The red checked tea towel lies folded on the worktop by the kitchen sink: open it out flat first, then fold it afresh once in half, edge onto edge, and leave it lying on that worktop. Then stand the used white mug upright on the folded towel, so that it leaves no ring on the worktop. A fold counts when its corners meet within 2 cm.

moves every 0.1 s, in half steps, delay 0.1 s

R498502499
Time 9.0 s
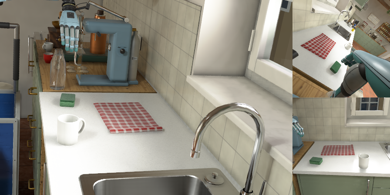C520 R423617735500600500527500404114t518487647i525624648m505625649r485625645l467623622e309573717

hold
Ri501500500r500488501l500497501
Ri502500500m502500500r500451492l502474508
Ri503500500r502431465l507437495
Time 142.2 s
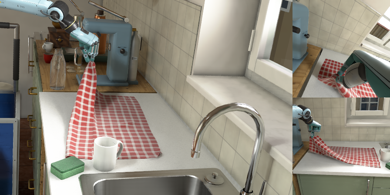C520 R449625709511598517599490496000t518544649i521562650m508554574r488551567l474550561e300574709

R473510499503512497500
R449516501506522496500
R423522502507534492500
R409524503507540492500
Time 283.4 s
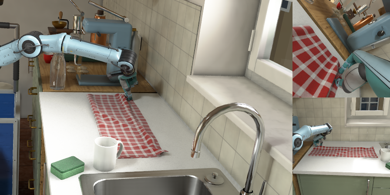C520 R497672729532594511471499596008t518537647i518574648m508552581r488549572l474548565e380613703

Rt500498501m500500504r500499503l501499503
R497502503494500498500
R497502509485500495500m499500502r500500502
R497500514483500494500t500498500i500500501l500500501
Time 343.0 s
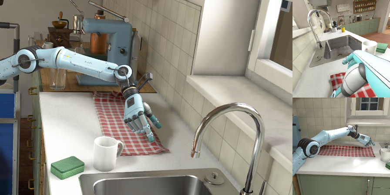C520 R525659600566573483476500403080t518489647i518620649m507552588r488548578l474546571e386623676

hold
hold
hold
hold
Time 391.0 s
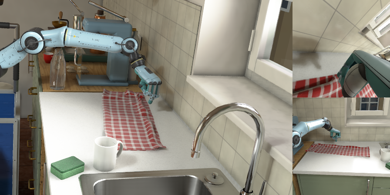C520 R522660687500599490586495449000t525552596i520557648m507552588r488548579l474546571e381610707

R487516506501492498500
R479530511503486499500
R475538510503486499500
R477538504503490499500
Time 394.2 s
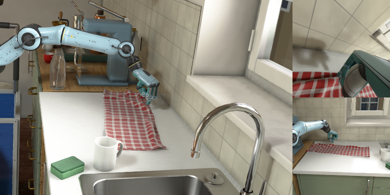C520 R520666696502600495594497465000t525552596i520557648m507552588r488548579l474546571e377606708

R479526494
R481526495
R491526497
R498522499
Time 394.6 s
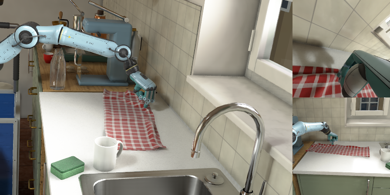C520 R517670696502600496594497465000t525552596i520557648m507552588r488548579l474546571e374604707

R508514501
R512508502
R516504504
R518500504
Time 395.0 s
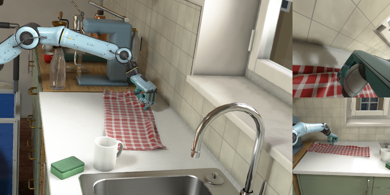C520 R519672696502600496594497465000t525552596i520557648m507552588r488548579l474546571e375605707

R514486503
R509472503
R503458510
R503448520
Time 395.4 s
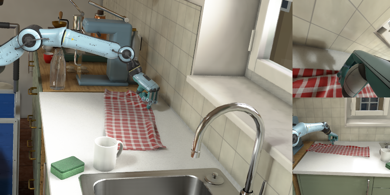C520 R521669697502600496594497465000t525552596i520557648m507552588r488548579l474546571e378607708

R502448530
R503452533
R501468526
hold
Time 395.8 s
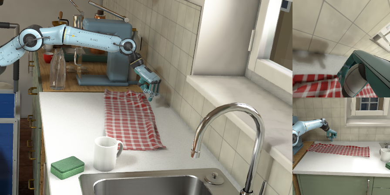C520 R522661701502600496594497465000t525552596i520557648m507552588r488548579l474546571e379607710

R498496506
hold
hold
R485492471499504497500
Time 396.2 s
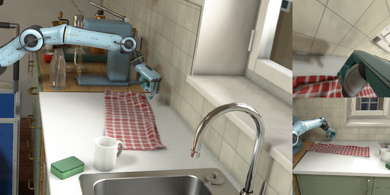C520 R522660702502600496594497465000t525552596i520557648m507552588r488548579l474546571e379608710

R471484440500508494500
R454472405501512492500
R446470385502516490500
R443476371502518490500
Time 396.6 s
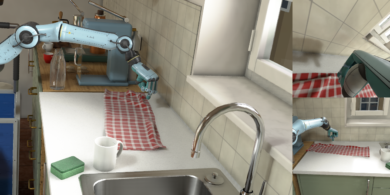C520 R517657690505600496591494460000t525552596i520557648m507552588r488548579l474546571e372602706

R442486366499520491500
R443498364496520492500
R444508362495522492500
R445510363493522491500
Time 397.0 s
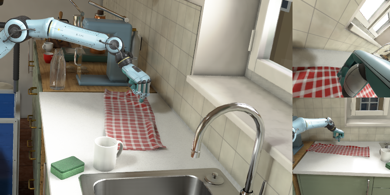C520 R509655668510599494586489450000t525552596i520557648m507552588r488548579l474546571e364596699

R445512363492522493500
R447514364492522493500
R446512361494522494500
R446514361494522494500
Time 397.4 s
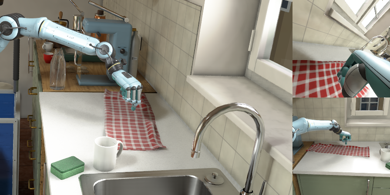C520 R501658646513599489578483440000t525552596i520557648m507552588r488548579l474546571e358593693

R445512363494522494500
R447514364492522493500
R447514366492522493500
R449512371493520491500
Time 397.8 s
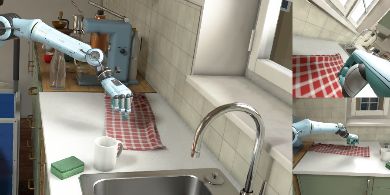C520 R493659626515598485571479433000t525552596i520557648m507552588r488548579l474546571e356593688

R452518385494518494500
R458528406495512496500
R464536429e514510473
R469540450498504499500
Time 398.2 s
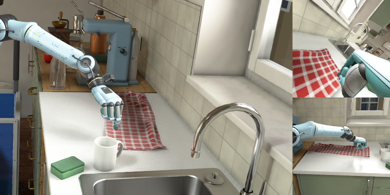C520 R486662608517597481564475427000t525552596i520557648m507552588r488548579l474546571e353594683

R472542464
R478538479
R483532488
R488530493
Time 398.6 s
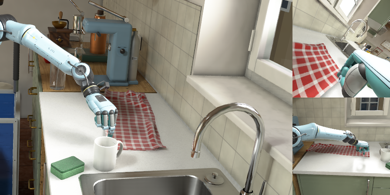C520 R482669602517597480563474427000t525552596i520557648m507552588r488548579l474546571e353593680

R489526496
R492520497
hold
hold
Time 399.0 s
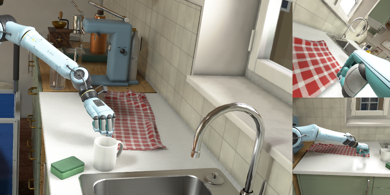C520 R481673602517597480563474427000t525552596i520557648m507552588r488548579l474546571e353594679

hold
hold
hold
hold
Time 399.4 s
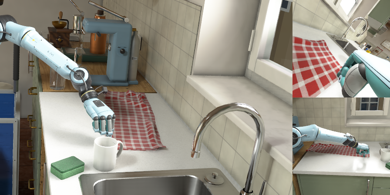C520 R481673602517597480563474427000t525552596i520557648m507552588r488548579l474546571e353594679

hold
hold
hold
hold
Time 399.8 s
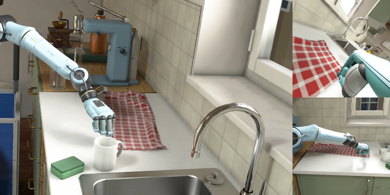C520 R481673602517597480563474427000t525552596i520557648m507552588r488548579l474546571e353594679

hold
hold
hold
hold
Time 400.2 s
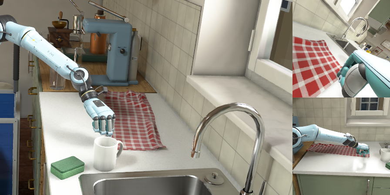C520 R481673602517597480563474427000t525552596i520557648m507552588r488548579l474546571e353594679

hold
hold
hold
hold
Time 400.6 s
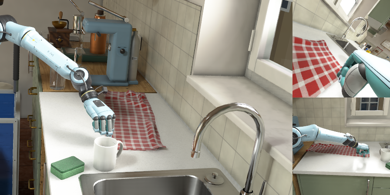C520 R481673602517597480563474427000t525552596i520557648m507552588r488548579l474546571e353594679

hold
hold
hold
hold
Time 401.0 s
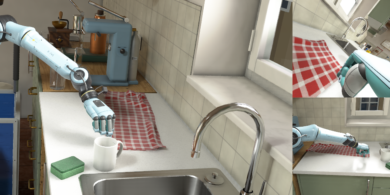C520 R481673602517597480563474427000t525552596i520557648m507552588r488548579l474546571e353594679

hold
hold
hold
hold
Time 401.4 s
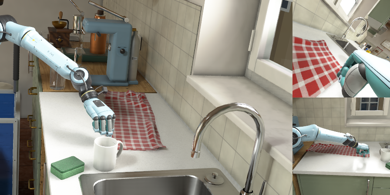C520 R481673602517597480563474427000t525552596i520557648m507552588r488548579l474546571e353594679

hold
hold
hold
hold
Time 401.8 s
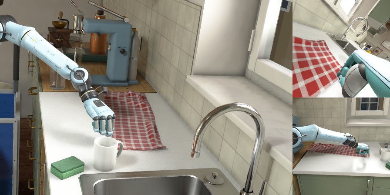C520 R481673602517597480563474427000t525552596i520557648m507552588r488548579l474546571e353594679

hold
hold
R497502497
R497502490
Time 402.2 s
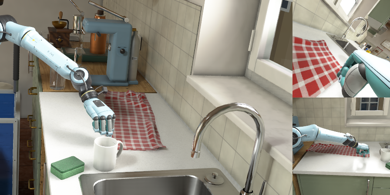C520 R481673602517597480563474427000t525552596i520557648m507552588r488548579l474546571e353594679

R496502482499502497500
R496502475499504497500
R494502470497506497500
R495502468497506497500
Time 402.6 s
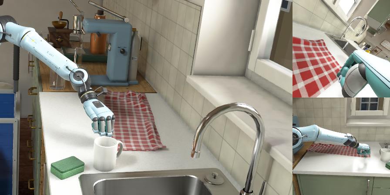C520 R481673599517596480562473426000t525552596i521557648m507552588r488548579l474546571e353594678

R493502466496506499500
R493502466496508499500
R493502466496508499500i500501500
R495502468497508497500
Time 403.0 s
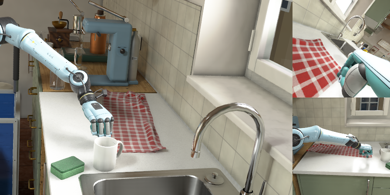C520 R480673593517596477558471424000t525552596i521556648m507552588r488548579l474546571e354596676

R494502470497506497500
R495502479
hold
hold
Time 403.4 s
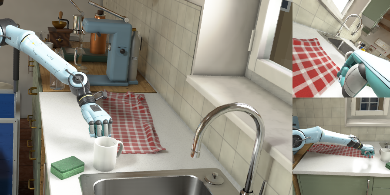C520 R479673589518595475556469423000t525552596i521557648m507552588r488548579l474546571e354597675

hold
Ri500500501
hold
R499502497
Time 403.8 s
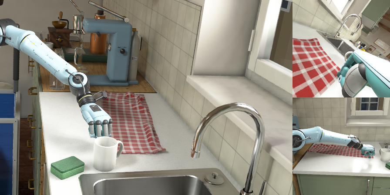C520 R479673589518595475556469423000t525552596i521557648m507552588r488548579l474546571e354597675

R501502498
R499502496498502499500
R501502492496506499500
R500502487495510496500
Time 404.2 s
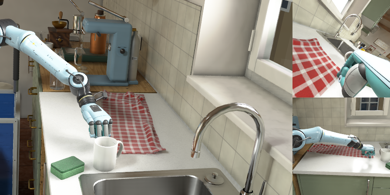C520 R480673588518595475555469423000t525552596i521555648m507552588r488548579l474546571e355597675

R501502485495512496500i499502500
R499502485495512496500
R499502485495512496500i499503501
R500502483495512496500
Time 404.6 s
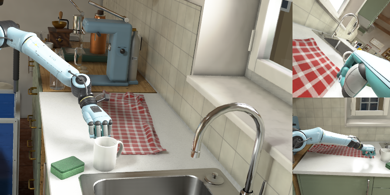C520 R480673586518594470549465420000t525552596i521554647m507552588r488548579l474546571e356599675

R502504484494512498500
R500504487494510498500i499503501
R499502491
R498502495498504499500
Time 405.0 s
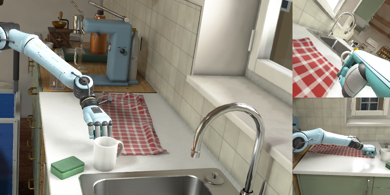C520 R481673584518593467544462418000t525552596i520558648m507552588r488548579l474546571e358601675

hold
hold
hold
R496484501
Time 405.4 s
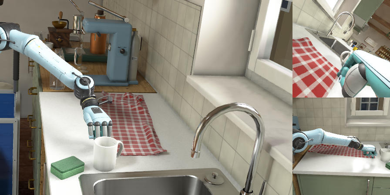C520 R481673583517593467543462418000t525552596i520558649m507552588r488548579l474546571e358601674

R495466502i499500500
R496450511502496501500
R499444525506490502500i500499500
R506446549510480508500i500499500
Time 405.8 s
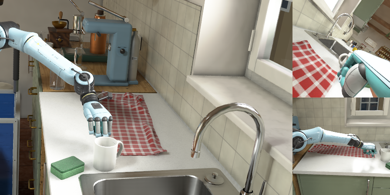C520 R480667585517593468545463418000t525552596i520558649m507552588r488548579l474546571e356599676

R512444572514470509500i500499500
R518442592517462512500
R521442601519458513500
R526452611517456512500
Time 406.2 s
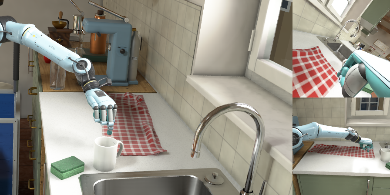C520 R483658598516596478561473425000t525552596i520557648m507552588r488548579l474546571e353593679

R531466620515456512500
R534482629511458510500
R536492634510460508500
R539500640510460508500
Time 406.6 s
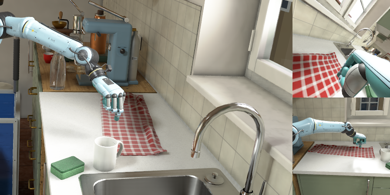C520 R488653619514598488578481440000t525552596i520557648m507552588r488548579l474546571e352591684

R539504640508460507500
R541504640508460507500
R541504640508460507500
R541502640508460507500
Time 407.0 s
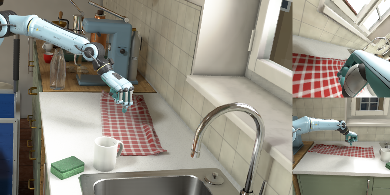C520 R494654639512599493589486456000t525552596i520557648m507552588r488548579l474546571e353590687

R541502640508460507500
R539502640508462507500
R539502640508462507500
R541504640508462507500
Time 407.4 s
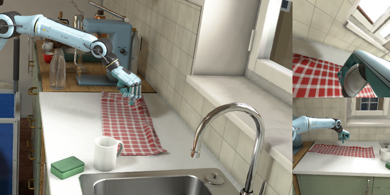C520 R502653664508600500597492478000t525552596i520557648m507552588r488548579l474546571e358592693

R540506642508460507500
R541504640508460507500
R541504640508460507500
R541504640508460507500
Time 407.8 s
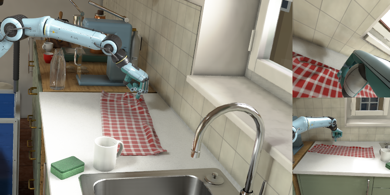C520 R508654684504600504600496497000t525552596i520557648m507552588r488548579l474546571e363595696

R539508640508462507500
R532514635509468505500
R525520626509472505500
R516526619509478503500
